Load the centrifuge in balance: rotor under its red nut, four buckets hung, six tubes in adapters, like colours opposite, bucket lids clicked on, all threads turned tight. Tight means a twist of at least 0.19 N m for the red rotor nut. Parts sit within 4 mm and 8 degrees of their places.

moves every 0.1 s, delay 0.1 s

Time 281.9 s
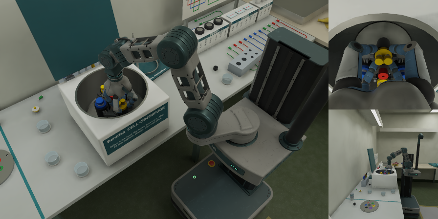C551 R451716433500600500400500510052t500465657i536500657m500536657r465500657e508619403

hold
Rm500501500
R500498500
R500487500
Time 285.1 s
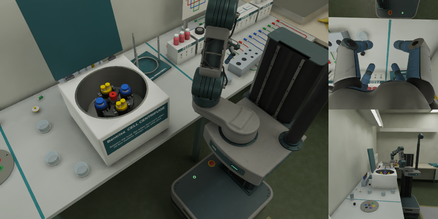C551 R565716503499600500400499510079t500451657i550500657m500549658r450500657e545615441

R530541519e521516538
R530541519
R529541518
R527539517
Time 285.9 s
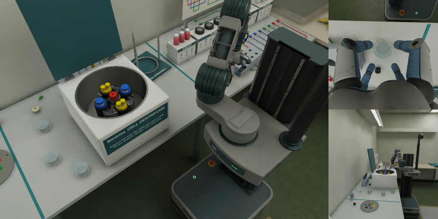C551 R586748516499600500400499510079t500451657i550500657m500549658r450500657e564630471

hold
hold
hold
hold
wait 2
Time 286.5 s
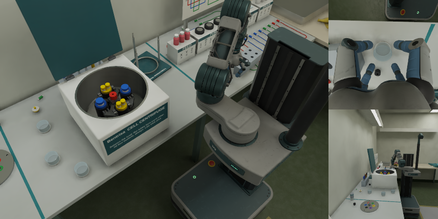C551 R586750516500600500400500510079t500451657i550500657m500549658r450500657e565631472

R501501500t500505500i495500500m500495500r505500500
R501503501
R501505501t500505500m500495500
R500506500t500504500i495500500m500496500r505500500
R500505500t500506499i491500498m500490498r509500498
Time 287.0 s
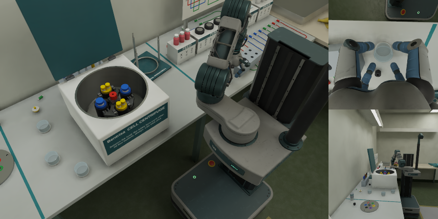C551 R586752516500600500400500510069t500456657i545500657m500544658r455500657e565632473

R500505500t500501500i497500500m500498500r503500500
R500505500
R500505500i502500501r498500501
R500505500
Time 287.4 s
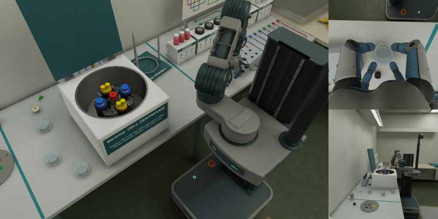C551 R586754516500600500400500510064t500458657i541500657m500541657r459500657e566633474

R500506500
R500504499t500505500i496500500m500495500r505500500
hold
R500500500500501500500t500505500i495500500m500495500
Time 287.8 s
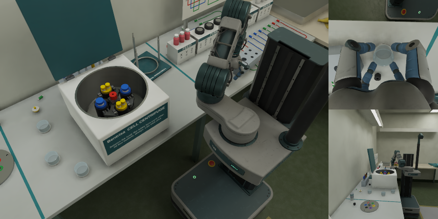C551 R586756516500600500400500510060t500460657i540500657m500540658r460500657e566635475

Rt500505500i496500500m500495500r505500500
Rt500505500i496500500m500495500r505500500
Rt500501500i499500500m500498500r501500500
Rt500510496i484500494m500483493r516500494
Rt500519492i470500487m500469486r529500487
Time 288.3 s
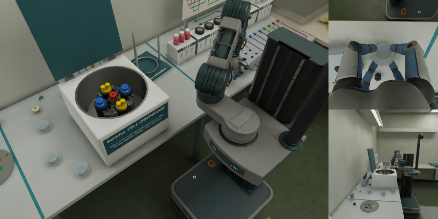C551 R586756516500600500401500511053t500464658i537500658m500536658r464500658e566635475

Rt500523490i466500483m500465482r534500483
R500493499i467500484m500466483
R500482499
R494472500i467500483m500465482r533500483
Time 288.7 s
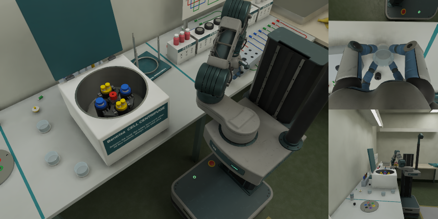C551 R586752516500600500401500511050t500466657i535500657m500535657r466500657e565633473

R485468501t500522490i466500483r534500483
R476465501
R470462500
R466460500t500523490i465500482m500464481r535500482
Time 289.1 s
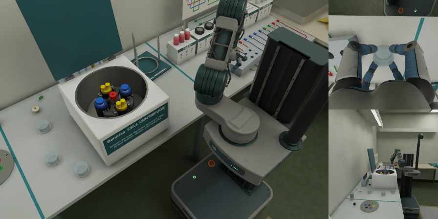C551 R579740517500600501401500511050t500466656i535500657m500535657r466500657e560627468

R465460501i464500481m500463480r536500481
R465460501m500462480
R465460501
R465459501
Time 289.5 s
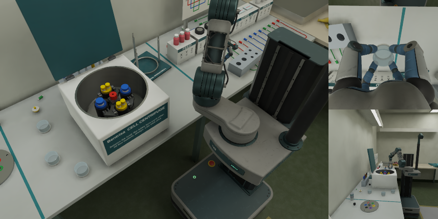C551 R564722517500600501401500511049t500466656i535500657m500535657r466500657e549621457

R465460501
R465460500
R465460500
R466462501
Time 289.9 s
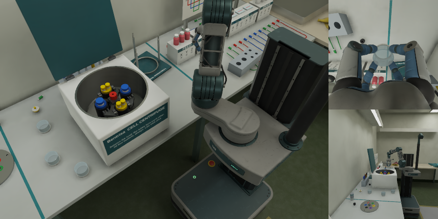C551 R549705517500600501401500511049t500466656i535500657m500535657r466500657e542618449

R469466501
R476476501
R485491500
R492501500
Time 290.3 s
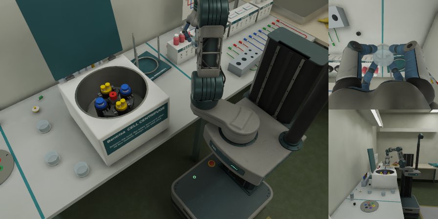C551 R537693517500600501401500511049t500466656i535500657m500535657r466500657e538617445

hold
hold
hold
hold
B505500500
